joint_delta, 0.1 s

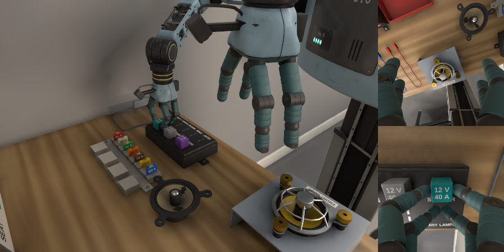R joints 96 58 -122 108 83 -64 117, 436 -269 904, 1 -1 -100, 41 -91 2, 28, tips 18 -21 130, 19 23 131, -19 8 130, -19 -8 130. L joints 113 53 -91 121 -70 97 -20, 376 165 1156, 0 0 -100, 0 -100 0, 112, tips 19 66 131, 19 -66 131, -19 -66 131, -19 66 131. Torso joints 772. Base. Camera 536 451 1328, -21 -83 -52, -97 24 1

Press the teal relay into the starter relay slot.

R498499500499500501500518t501491501i500509500m500517500r500483500 L500500500500500500500500 B500500500
